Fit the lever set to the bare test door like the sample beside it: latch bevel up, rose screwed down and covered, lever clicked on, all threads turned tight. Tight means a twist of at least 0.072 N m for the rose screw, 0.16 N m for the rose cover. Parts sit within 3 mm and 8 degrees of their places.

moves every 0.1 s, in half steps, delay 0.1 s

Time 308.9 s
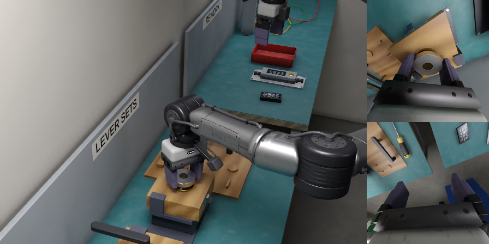C531 R570637601500600500555500583094e639603644 L507683490500600500414500448056e569630436

hold
L500502500
L500508500
L500514500
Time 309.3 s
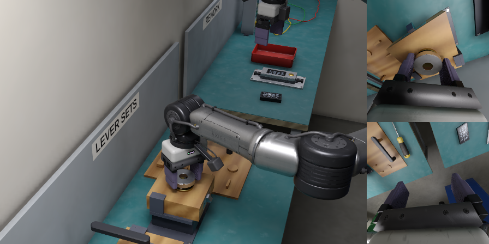C531 R570637601500600500555500583094e639603644 L507683489500600500414500449056e569630436

L502512500
L502508500
L500508500
L498508500
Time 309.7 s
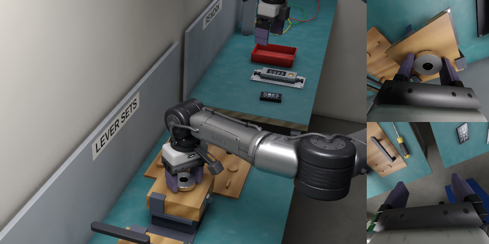C531 R570637601500600500555500583094e639603644 L507685489500600500414500449056e569630436

hold
hold
L498504502
L498502502
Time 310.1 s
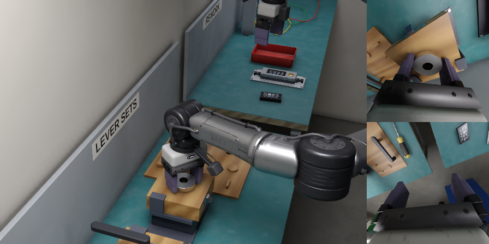C531 R570637601500600500555500583094e639603644 L507685489500600501414501449056e569630436

L498502500
hold
L500498496
hold
L500500498
